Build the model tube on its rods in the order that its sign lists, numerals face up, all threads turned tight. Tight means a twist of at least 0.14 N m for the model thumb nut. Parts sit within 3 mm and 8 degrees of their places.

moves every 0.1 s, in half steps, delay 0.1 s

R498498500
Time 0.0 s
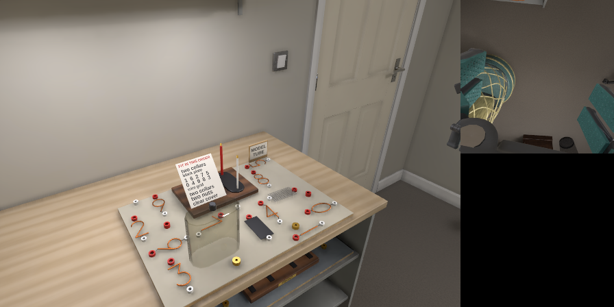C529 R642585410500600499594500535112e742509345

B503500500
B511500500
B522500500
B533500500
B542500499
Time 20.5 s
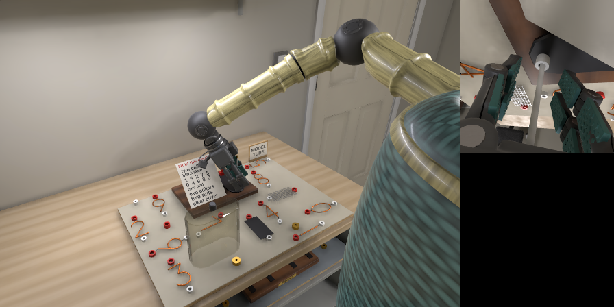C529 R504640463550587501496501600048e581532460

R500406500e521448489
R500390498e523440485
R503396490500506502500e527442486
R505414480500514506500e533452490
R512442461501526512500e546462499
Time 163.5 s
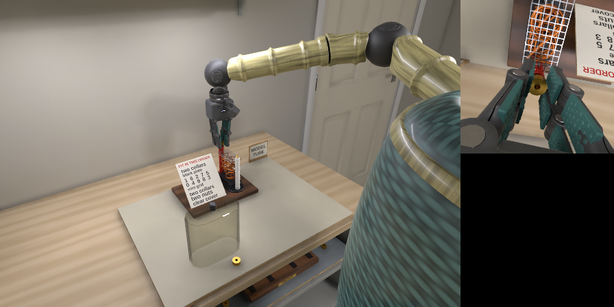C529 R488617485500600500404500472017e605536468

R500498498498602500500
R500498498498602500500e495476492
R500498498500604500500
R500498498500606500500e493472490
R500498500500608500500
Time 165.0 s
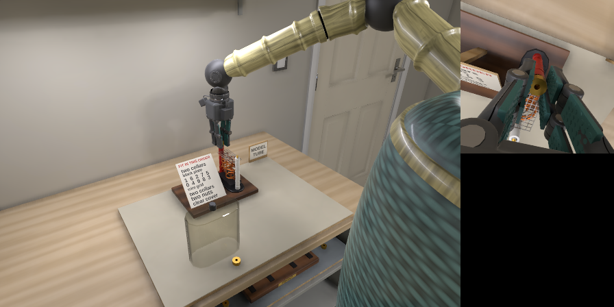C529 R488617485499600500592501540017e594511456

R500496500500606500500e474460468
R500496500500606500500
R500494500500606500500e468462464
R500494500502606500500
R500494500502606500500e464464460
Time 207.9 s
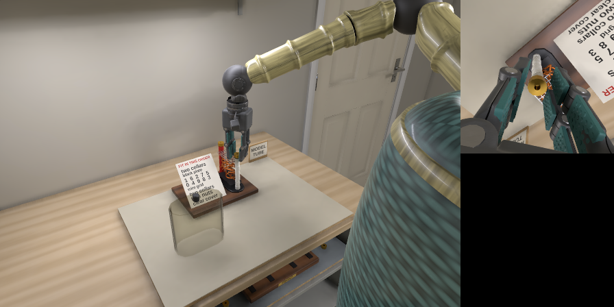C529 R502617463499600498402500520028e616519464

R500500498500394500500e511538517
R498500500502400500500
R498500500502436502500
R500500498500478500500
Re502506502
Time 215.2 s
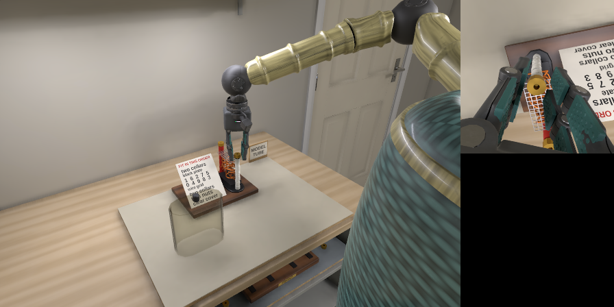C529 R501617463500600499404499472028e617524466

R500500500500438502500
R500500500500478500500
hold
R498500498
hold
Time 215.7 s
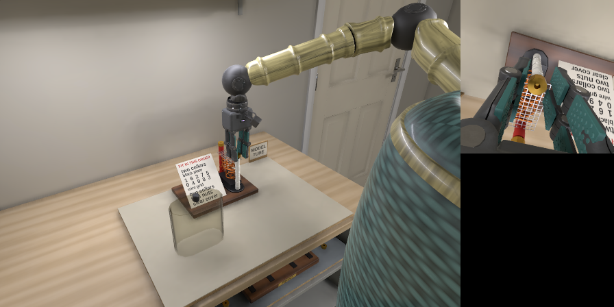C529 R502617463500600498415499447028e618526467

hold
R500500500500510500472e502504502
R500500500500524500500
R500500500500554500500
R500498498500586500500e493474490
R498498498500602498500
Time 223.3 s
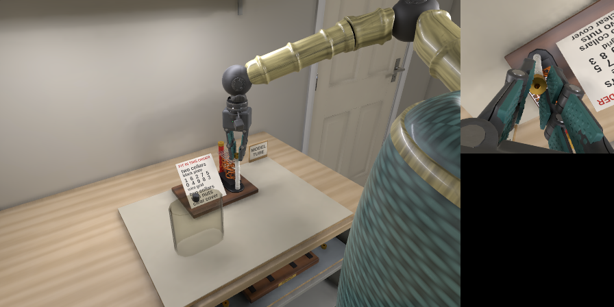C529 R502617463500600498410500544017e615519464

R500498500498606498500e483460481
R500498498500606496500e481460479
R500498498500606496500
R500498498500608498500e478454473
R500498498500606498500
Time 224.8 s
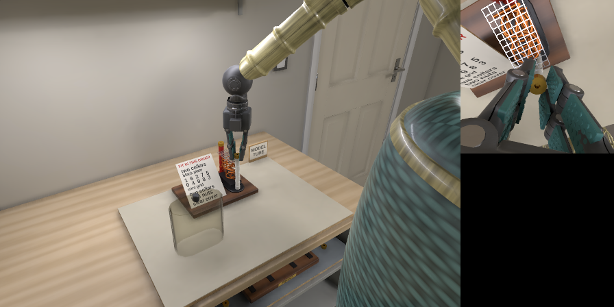C529 R502617463499600497594500465017e590483434

R500496500500606498500e446466439
R500496500500606496500
R500494500500608496500e442474434
R500494500500608498500
R500494500500602498500
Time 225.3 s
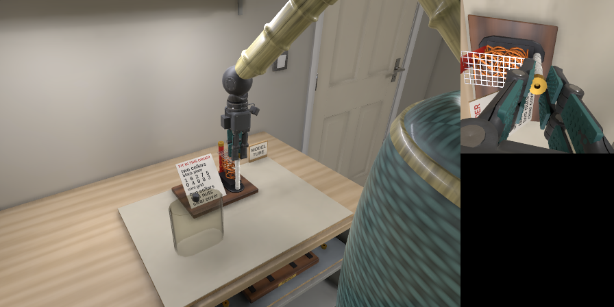C529 R502617463499600497519498402017e575476417

R500494500500566498500
R500494500502524498500
R500494500
hold
R500494500500498500511
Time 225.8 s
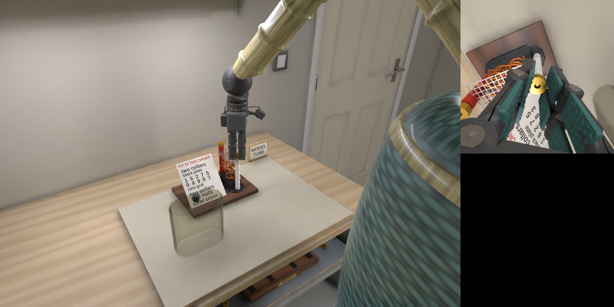C529 R502618463499600498489498401017e569475411

R500494500500492500500e511500509
R500494500500480500500e517500515
R500502498500446500500
R500504500500412500500e547512553
R500502500500396502500
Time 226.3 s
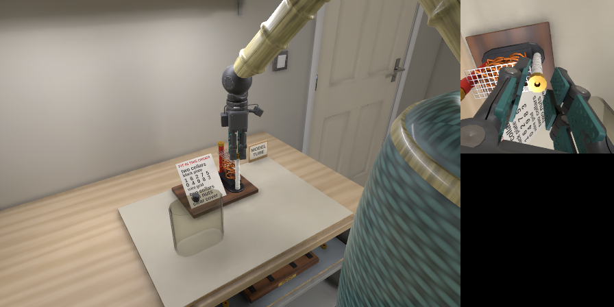C529 R501617463500600498529498404028e576476418

R502500500500394502500e560522564
R502500498502392502500
R498500498502392502500e556532562
R498500500500394500500
R500502502500394500500e550540559
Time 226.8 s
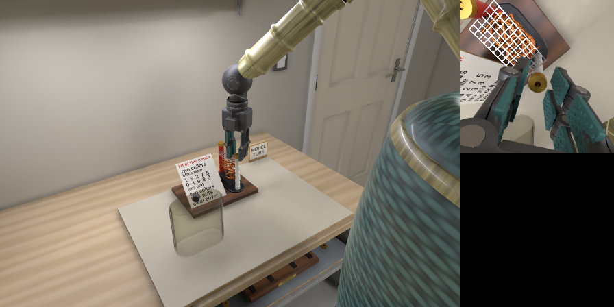C529 R501617463500600498597500474028e591484435

R500500500500392502500
R500500498500394502500e549544553
R500500498502394502500
R500502500502392502500e541550549
R500500500500392500500
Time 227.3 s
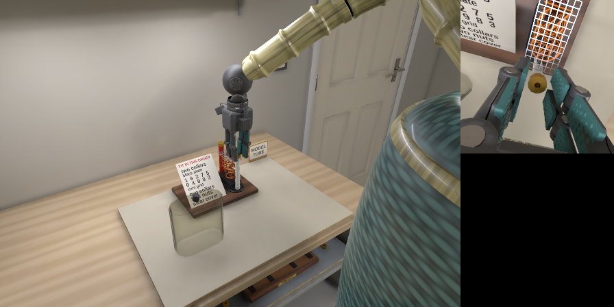C529 R502617463499600499572502569028e603496449

R500500500500394500500e534550540
R498500498500394502500
R498502498500392502500e528550534
R500500500502392502500e526550532
R500500500502394502500
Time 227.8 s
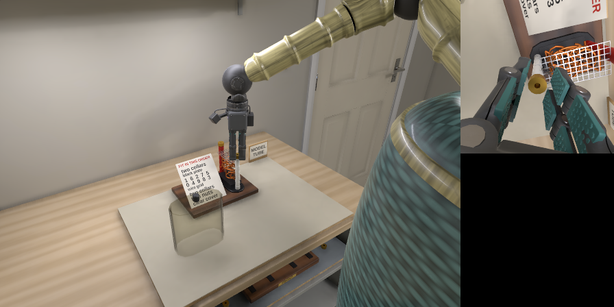C529 R502617463499600498478502598028e612509459

R500500500500394502500e518544525
R498500498500392502500e516546525
R500502498502392502500e515544523
R500502500502394502500
R500500498502394500500e511538517
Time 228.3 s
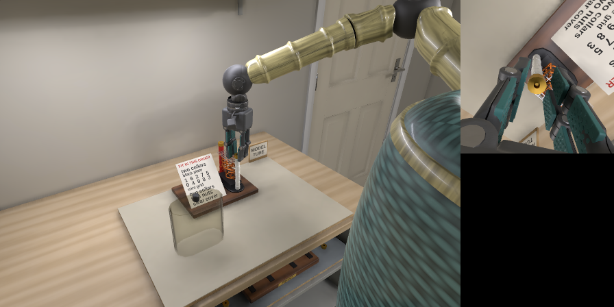C529 R502617463499600498406500533028e616520465

R498500498502396500500
R500500500500396502500e509534513
R500500500500398502500e509536513
R500500498500430500500
R498500500500470500500
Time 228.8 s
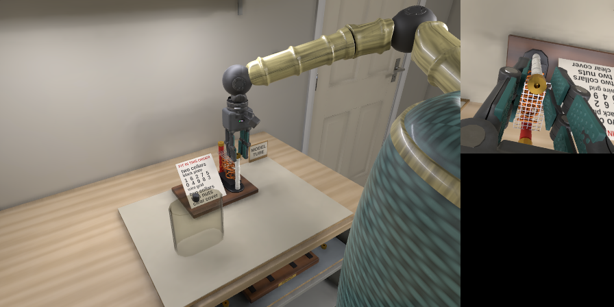C529 R502617463499600498415498448028e618529468

hold
hold
hold
hold
R500500498500510500472
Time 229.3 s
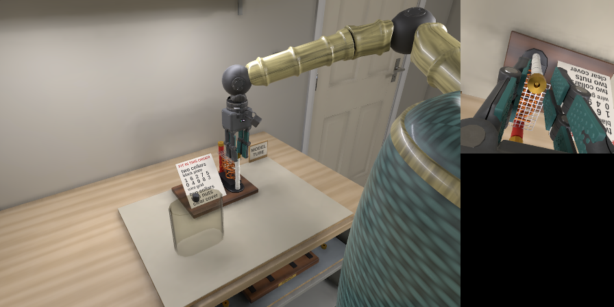C529 R501617463499600497416498445028e618529468

R500500498500524500500
R500498500500556498500e496486496
R498498500500586498500
R498498498500600498500e491468487
R500498500500602498500
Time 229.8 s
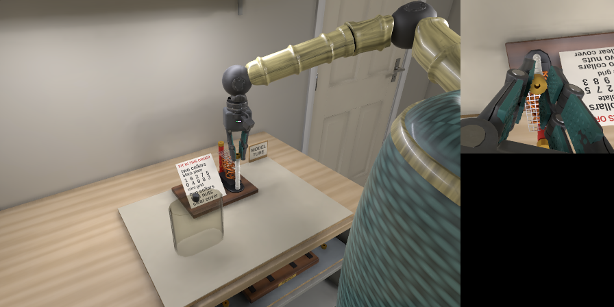C529 R502617463499600498400499502017e617524466

R500498500498606498500e489462483
R500498500498608498500e487464483
R500498500500608498500
R500496500500608498500e481458479
R498496500498608496500
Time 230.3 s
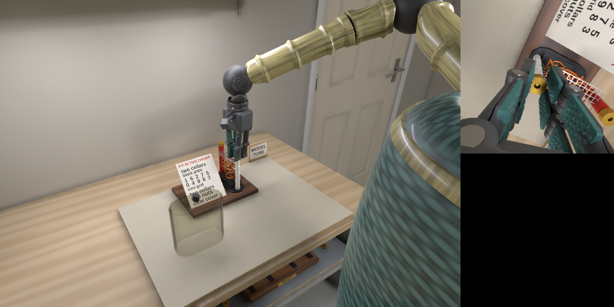C529 R502617463499600498440501580017e614515462

R498496500498608498500e478456475
R500496500500608498500
R500496500500608498500e476454468
R500496500498608496500
R500496500498608498500e468452462
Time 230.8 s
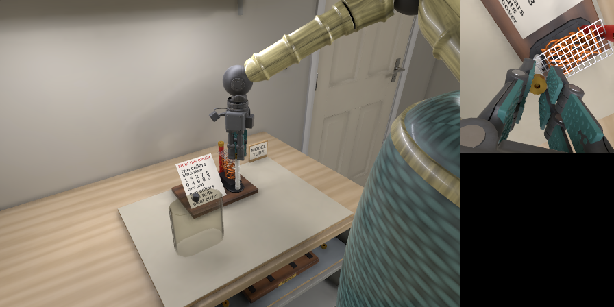C529 R502617463499600497547503588017e607501453

R500496500500608498500
R500496500500606498500e463452456
R500496500500590496500
R500496500500568498500
R500494500500554498500e479478477
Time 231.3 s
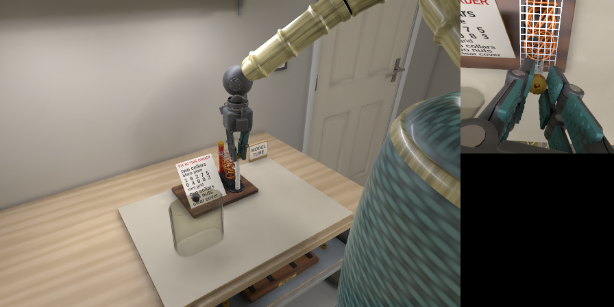C529 R502617463499600497598502520017e598490442

R500494500500552498500
R500494500500552498500
R500494500500554498500
R500494500500554498500e478480473
R500494500500552500500
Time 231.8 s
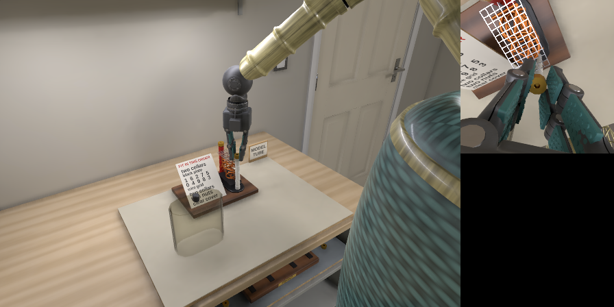C529 R502617463499600498596500471017e592484436

R500494500500540500500
R500494500500528500500
R500494500500520498500
R500494500500518500500
R500494500500518500500
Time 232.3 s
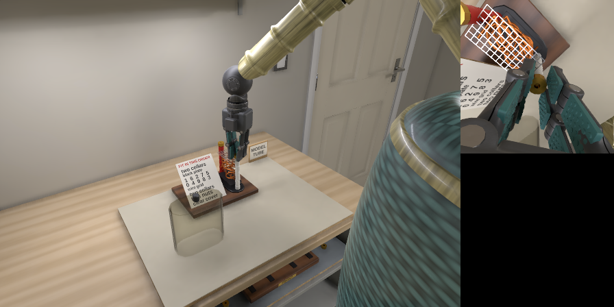C529 R502617463499600497585499447017e588482431

R500500498500494500500
hold
hold
R500500498500500500500
hold
R500500500500500500531
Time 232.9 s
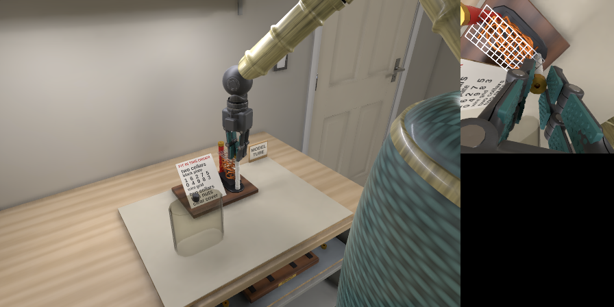C529 R502617463499600498586500449017e588482431

hold
hold
hold
hold
hold
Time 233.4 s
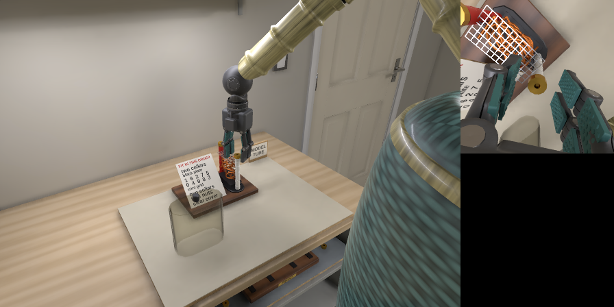C529 R502618463499600498586500449048e588482431

R498492496
R495478490500496500500
R489468475500486500500
R477468452500474498500e503488490
R464476430500462498500e493492488
R455486411500450498500e483496485
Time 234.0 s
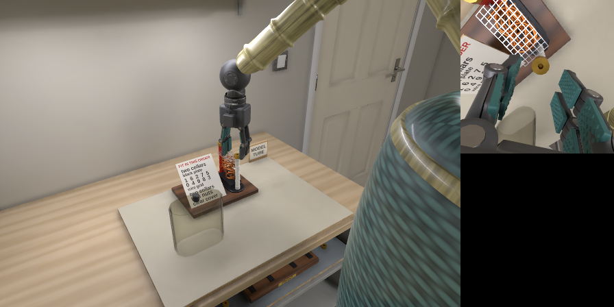C529 R498611455500600498592499462048e588479428

R450490399500444500500e475500486
R448492397500442500500e471500486
R448492399500442500500e469504488
R448494397500442500500e467508488
R450494401500446502500e465510490
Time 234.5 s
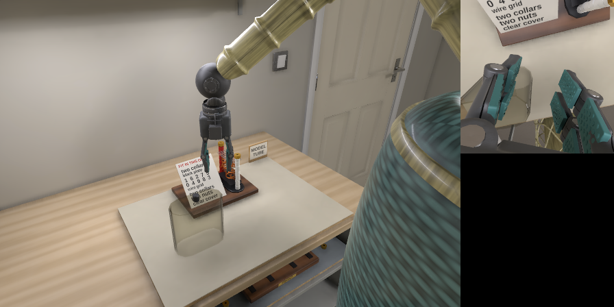C529 R485608428501600499599499515048e579479424

R453498409500450502500e464512492
R461502423500458500500e466514494
R473506446500470500500
R484504467498482500500
R495502486498492502500
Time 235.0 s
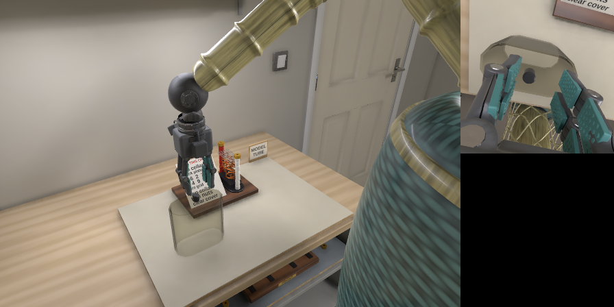C529 R474609408501600500586499551048e571482422

hold
R500500500500500500500
hold
hold
R500512502
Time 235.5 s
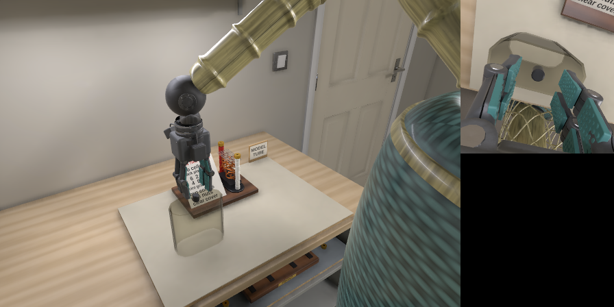C529 R474609407501600499585500553048e571482422

R500524504
R500528504
R500524502
R500520498
R500514498500500502500
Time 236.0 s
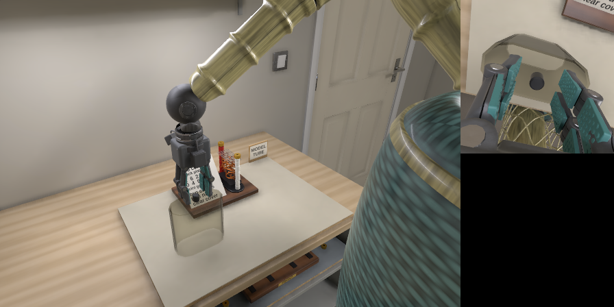C529 R474615407501600499585500553048e568484422

R500506500
hold
hold
R500500500500500500461
hold
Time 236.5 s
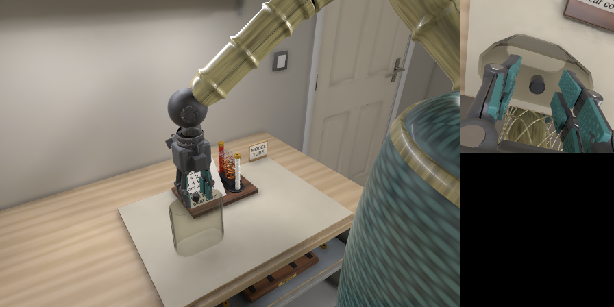C529 R474616407500600499585500553048e568485422

hold
hold
hold
hold
R500496500
R502480506500504500500e512494503
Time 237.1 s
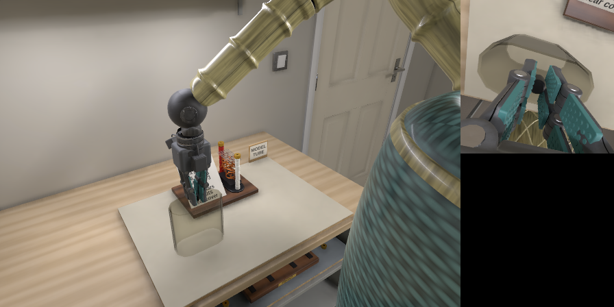C529 R474616408500600499585500553014e568485422

R505460516500512500500e524486501
R514442541500528500500e540474498
R522430565500544500500e548466495
R527420584500556500500e555460491
R529420590500560500500e551462487
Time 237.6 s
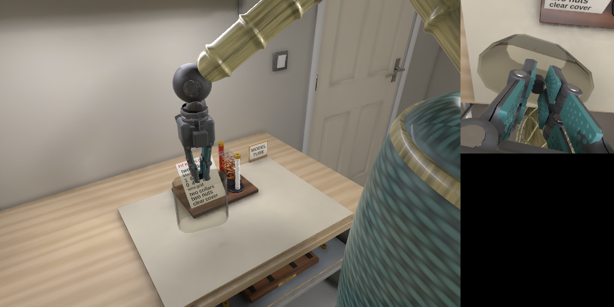C529 R478601421500600499597500524014e579477422

R529420590500562500500e547464485
R529420590500562498500e541468482
R529420590502562498500e535470480
R528424592502562500500
R528434594502562500500
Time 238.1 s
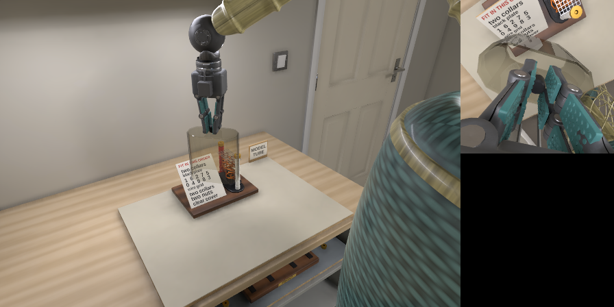C529 R486579446500600499594499465014e590469418

R530450596500564500500
R530476598500566500500e500498498
R530494598502564500500e494506506
R523504576502550498500e490508505
R515504547502532498500
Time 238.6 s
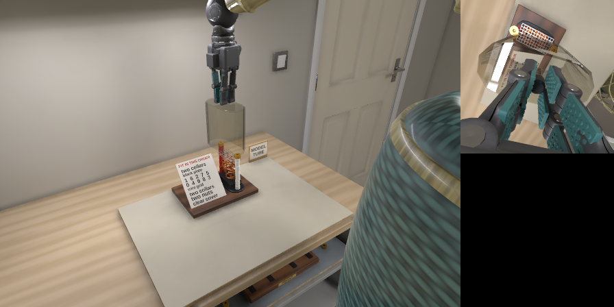C529 R494573471500600498559498419014e591469418

R505502520502516500500
hold
R500500498
hold
hold
